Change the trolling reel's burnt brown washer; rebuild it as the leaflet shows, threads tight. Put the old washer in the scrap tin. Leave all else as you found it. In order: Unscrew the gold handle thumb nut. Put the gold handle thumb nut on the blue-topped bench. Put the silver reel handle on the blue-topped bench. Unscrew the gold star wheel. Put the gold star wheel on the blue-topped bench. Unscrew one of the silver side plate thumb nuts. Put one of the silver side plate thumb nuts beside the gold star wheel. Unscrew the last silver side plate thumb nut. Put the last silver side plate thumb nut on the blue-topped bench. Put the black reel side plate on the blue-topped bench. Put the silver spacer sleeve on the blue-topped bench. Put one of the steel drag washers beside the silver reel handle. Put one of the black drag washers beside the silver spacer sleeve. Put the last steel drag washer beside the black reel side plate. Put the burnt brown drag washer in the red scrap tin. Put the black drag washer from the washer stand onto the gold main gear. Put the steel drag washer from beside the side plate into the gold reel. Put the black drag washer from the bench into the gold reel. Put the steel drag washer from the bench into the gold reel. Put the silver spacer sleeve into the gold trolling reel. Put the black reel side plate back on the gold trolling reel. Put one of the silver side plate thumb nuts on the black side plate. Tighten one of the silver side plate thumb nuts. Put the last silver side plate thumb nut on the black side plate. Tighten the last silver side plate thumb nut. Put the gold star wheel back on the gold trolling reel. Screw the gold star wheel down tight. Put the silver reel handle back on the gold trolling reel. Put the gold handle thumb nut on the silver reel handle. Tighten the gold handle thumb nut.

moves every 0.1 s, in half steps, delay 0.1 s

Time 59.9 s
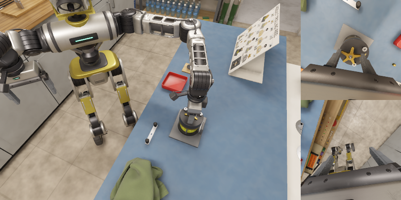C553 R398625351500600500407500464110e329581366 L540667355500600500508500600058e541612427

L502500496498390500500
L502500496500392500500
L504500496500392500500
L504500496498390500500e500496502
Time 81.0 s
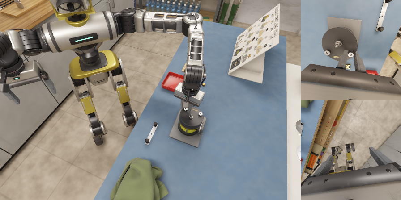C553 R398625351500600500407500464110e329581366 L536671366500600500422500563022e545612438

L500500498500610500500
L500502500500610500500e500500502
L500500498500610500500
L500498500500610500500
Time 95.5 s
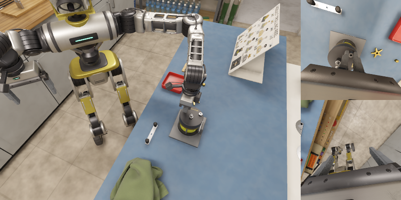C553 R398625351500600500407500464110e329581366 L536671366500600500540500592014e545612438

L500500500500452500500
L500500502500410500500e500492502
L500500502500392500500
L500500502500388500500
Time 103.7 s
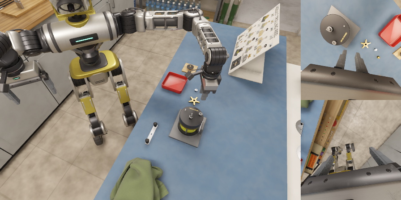C553 R398625351500600500407500464110e329581366 L554658373500600500512500599027e546610446

L490500435500566498500
L492500451500550498500
L497500468498532500500
L499500484498516500500
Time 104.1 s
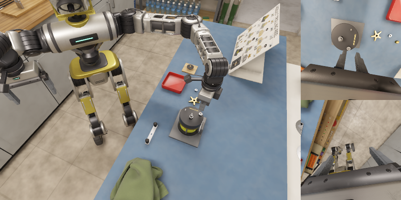C553 R398625350500600500407500464110e329581366 L552658360500600500552500585027e543610432

hold
hold
hold
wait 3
L500522502
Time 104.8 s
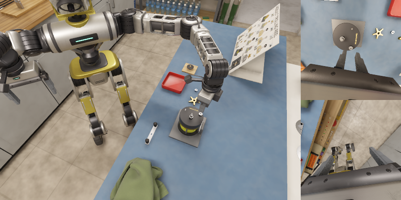C553 R398625351500600500407500464110e329581366 L552658359500600500556500583027e542610430

L500544502e502508500
L500552500
L500546498
L500536500
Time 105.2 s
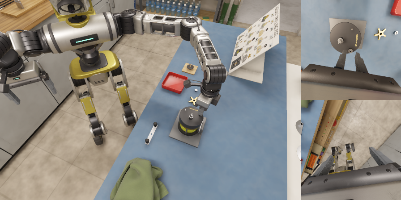C553 R398625351500600500407500464110e329582366 L552666359500600500556500583027e542612431

L500522500
L500510500
hold
hold
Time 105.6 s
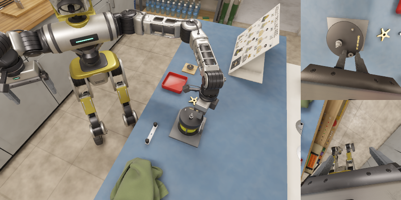C553 R398625351500600500407500464110e329582366 L552671359500600500556500583027e542614431

L500500500500500500473
hold
hold
hold
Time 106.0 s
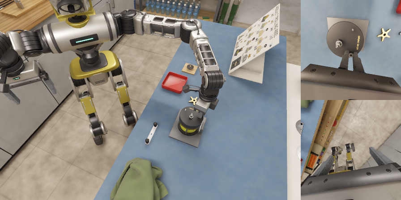C553 R398625351500600500407500464110e329582366 L552671359500600499556500583014e542614431

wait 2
L500500502500454500500
L500500502500408500500
L502500502500394500500
L502500502500392500500e500496502
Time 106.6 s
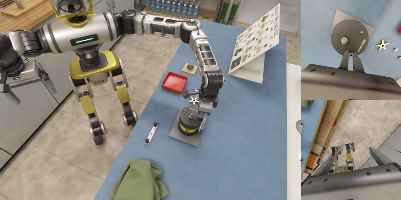C553 R398625351500600500407500464110e329582366 L552671359500600500515500599014e543615431

L500500502500392502500
L500500502500392502500
L500500502500392500500e500496500
L502500502502392500500
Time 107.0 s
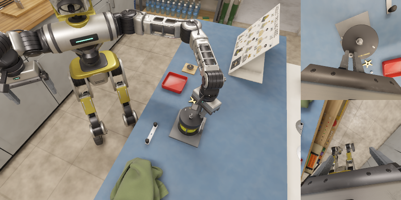C553 R398625351500600500407500464110e329582366 L552671359500600499437501578014e543615431

L502500502500392500500
L500500502500392500500
L500500502500392500500e500494500
L500500502500392500500
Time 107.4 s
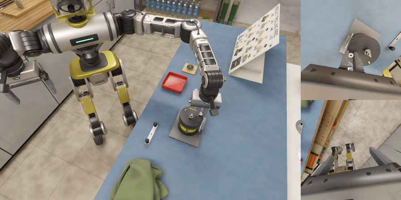C553 R398625351500600500407500464110e329582366 L552671359500600499400500506014e543614431

L502500502500392500500
L502500502500392502500
L502500502500392502500e500496498
L502500502500390500500
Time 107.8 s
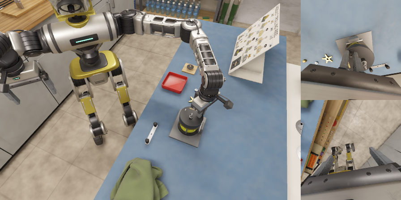C553 R398625351500600500407500464110e329582366 L552671359500600499435500424014e543614431

L502500502500390500500
L502500502500392500500e500496500
L502500502500392500500
L502500502500392500500
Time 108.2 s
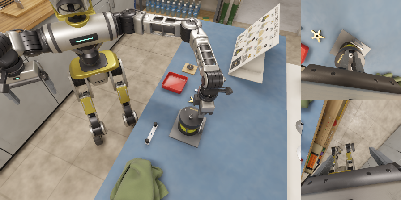C553 R398625351500600500407500464110e329582366 L552671359500600500503500400014e543613431

L502500502500392500500e500494502
L502500502500392500500
L502500502500392500500
L502500502500400500500
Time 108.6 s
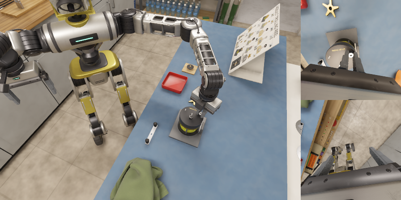C553 R398625351500600500407500464110e329581366 L552671359500600500582499443014e542613431

L502500502500438500500
L502500502500478500500
hold
hold
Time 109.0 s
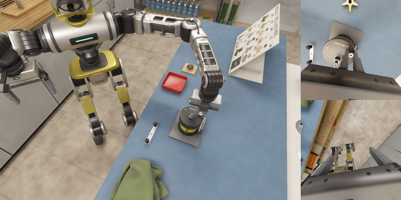C553 R398625351500600500407500464110e329581366 L552671359500600500595499468014e542613431

L500500502500500500510
L500500502500500500508
hold
hold
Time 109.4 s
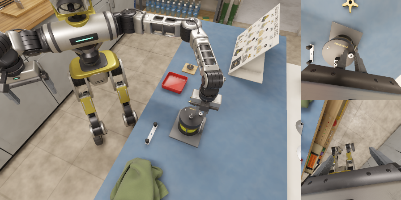C553 R398625351500600500407500464110e329581366 L552671359500600500595499468022e543613431

L500500498500510500500
L500500500500548500500e498492496
L500500500500588500500
L500498500500606500500
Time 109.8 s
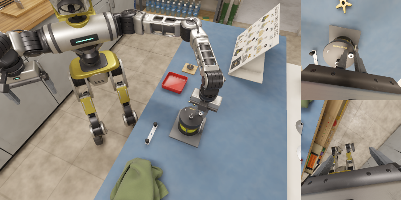C553 R398625351500600500407500464110e329582366 L552672359500600500584499445022e542612431

L500500500500610500500
L500502500500610500500e500498498
L500500500500610500500
L500498500500610500500
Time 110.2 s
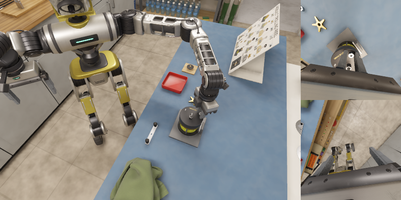C553 R398625351500600500407500464110e329582366 L552671359500600499515499401022e542613431

L502500502502610500500
L502500500500610498500
L500500500500610500500e500500502
L500500500500610500500
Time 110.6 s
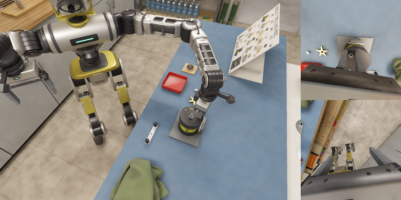C553 R398625351500600500407500464110e329582366 L552671359500600499436500423022e543614431

L500500500500610500500
L500502500500610500500e500500502
L500500500500610500500
L500500500500610498500
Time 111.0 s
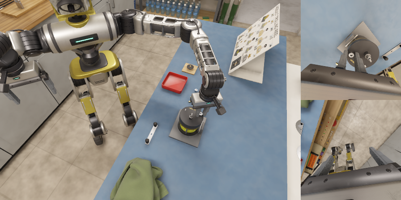C553 R398625351500600500407500464110e329582366 L552671359500600499400500497022e543614431

L500500500500610498500e500500502
L500500500500610500500
L500500500500610500500
L500500500500610500500e500500498
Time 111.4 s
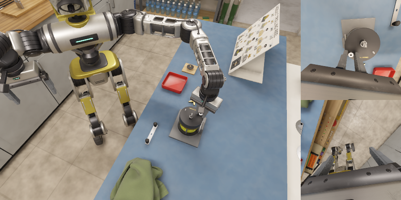C553 R398625351500600500407500464110e329582366 L552671359500600500432500573022e543614431

L500500500500610500500
L500500498500610498500
Re500502502 L500502500500610498500e500498498
L500500500500610500500
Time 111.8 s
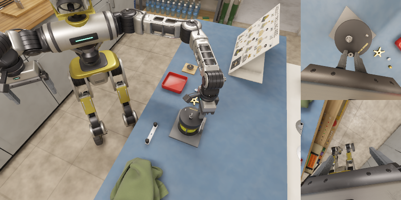C553 R398625351500600500407500464110e329581366 L552671359500600500509500600022e543615431

L500498500500610500500
L500500500500610500500
L500500500500602500500e500500502
L500500500500564500500
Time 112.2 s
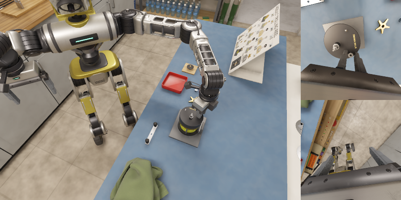C553 R398625351500600500407500464110e329581366 L552671359500600500580500560022e543615431

L500500500500522500500
hold
L500500500
L500500500500500500487
hold
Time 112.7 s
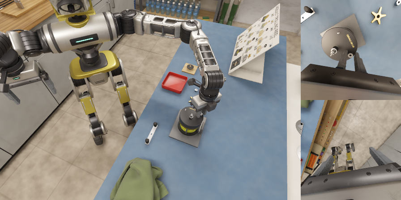C553 R398625351500600500407500464110e329582367 L552671359500600500590500544022e543615431

hold
hold
L502500500500492500500
L502500500500452500500
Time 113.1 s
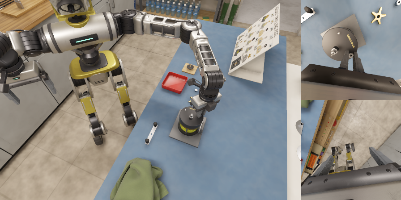C553 R398625351500600500407500464110e329582367 L552671359500600500589500545014e543615431

L502500500500410500500e500496502
L502500500500392500500
L502500500500390500500
L502500500500388500500e500498502
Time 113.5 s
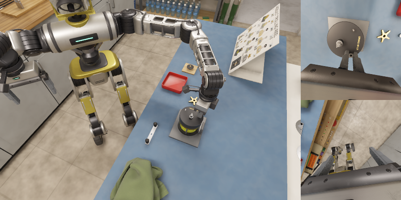C553 R398625351500600500407500464110e329581366 L552671359500600500544500590014e543615431

L502500500500388500500
L502500502500388500500
L502500502500388500500e500496502
L502500502500388500500
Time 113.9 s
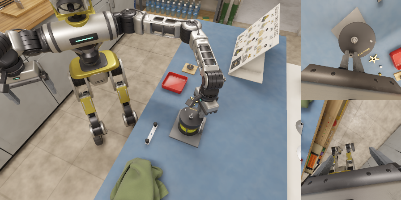C553 R398625351500600500407500464110e329581366 L552671359500600499462500592014e543615431

L502500502502388500500
L502500502502388500500e498494500
L502500502500388500500
L502500502500388500500
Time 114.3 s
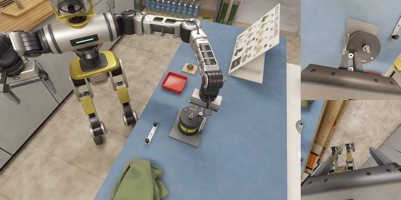C553 R398625351500600500407500464110e329582367 L552671359500600500406500533014e542614430

L502500502500390500500
L500500502500390500500e500494498
L500500502500388500500
L500500502500388502500
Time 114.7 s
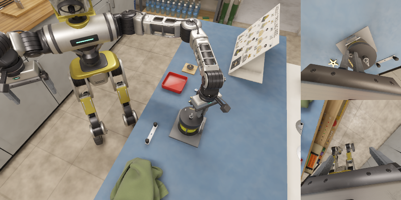C553 R398625351500600500407500464110e329582367 L552671359501600499413500451014e542613431

L500500502500390502500
L500500502500390500500e500494500
L500500502500390500500
L500500502500390500500
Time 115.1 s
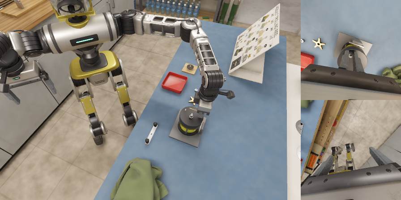C553 R398625351500600500407500464110e329582367 L552671359501600499489500401014e542613431

L500500502500390502500
L500500502500390502500e500496500
L500500502500390500500
L500500500502390500500
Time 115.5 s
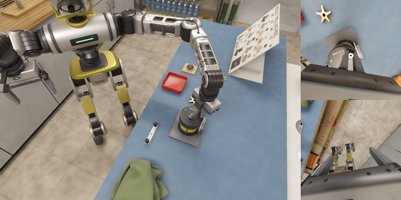C553 R398625351500600500407500464110e329582367 L552671359500600499559499419014e542613431

L500500500500396500500
L500500500500436500500
L500500500500478500500
hold
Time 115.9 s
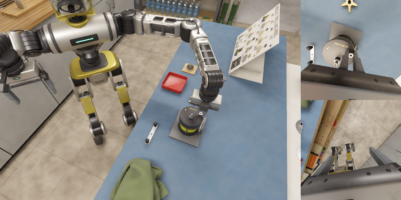C553 R398625351500600500407500464110e329582367 L552671359500600500594500467013e542613431

hold
L500500500500502500510
L500500500500502500509
L500500500500500500500
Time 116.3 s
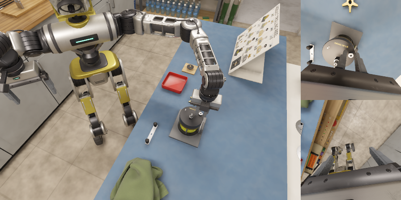C553 R398625351500600500407500464110e329582367 L552671359500600500594500467023e542613430

hold
L500500500500508500500e500494502
L500500500500548500500e500494502
L500500500500590500500
L500500500500608500500
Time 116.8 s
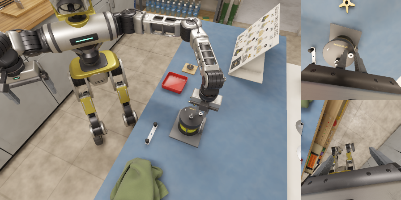C553 R398625351500600500407500464110e329581366 L552671359500600500588500453022e542612431

L500500500500610500500
L500500500500612500500e500498502
L500500500500612500500
L500498500500612500500
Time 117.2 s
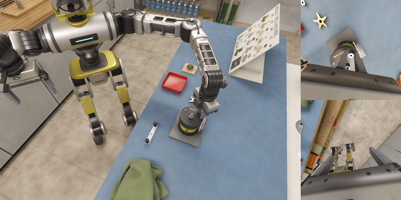C553 R398625351500600500407500464110e329581366 L552671359500600500524500403022e542613431

L500500502500610500500
L500500502500610500500e500498500
L500500500500612500500
L500500498500612500500
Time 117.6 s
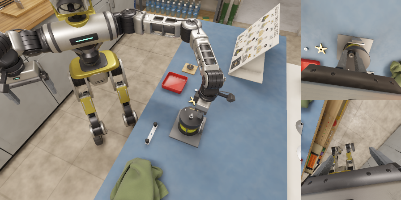C553 R398625351500600500407500464110e329582366 L552671359500600500442500418022e543613431

L500500500500612498500e500500500
L500500500500612498500
L500500500500612500500
L500500500500610500500e500498500
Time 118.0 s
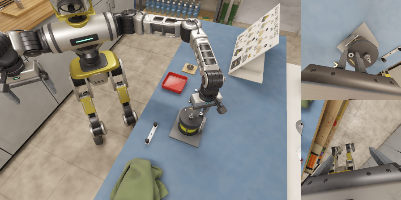C553 R398625351500600500407500464110e329582367 L552671359500600500400500501022e543614431

L502500500500610500500
L500500500500612500500
L500500500500612500500
L500500500500612498500e500500500
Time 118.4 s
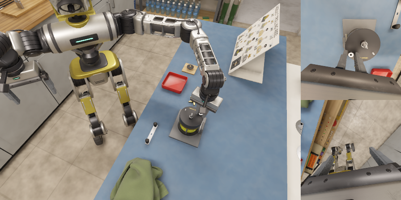C553 R398625351500600500407500464110e329582366 L552671359500600500427500569022e543614431

L500500500500612498500
L500500498500612500500
L500502500500604500500e500498498
L500500500500564500500
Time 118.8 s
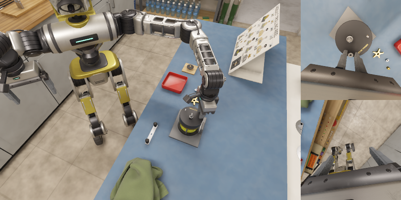C553 R398625351500600500407500464110e329582366 L552671359500600500505500600022e543615431

hold
L500500500500502500500
hold
L500500500500500500486
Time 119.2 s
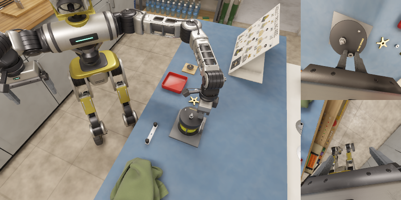C553 R398625351500600500407500464110e329581366 L552671359500600500533500594022e543614431

hold
hold
hold
L500500500500492500500
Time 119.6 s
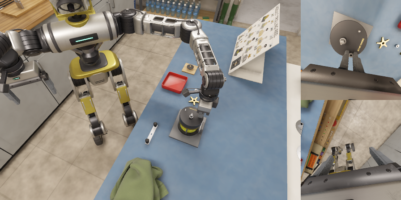C553 R398625351500600500407500464110e329581366 L552671359500600500533500594013e542614430

L500500500500452500500
L500500502500410500500
L500500502500392500500e500494502
L500500502500388500500
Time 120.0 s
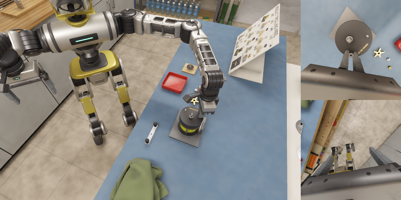C553 R398625351500600500407500464110e329581366 L552671359500600500487500599013e543615431

L500500502500388500500
L500500502500390500500
L500500502500388500500e500498500
L500500502500388502500
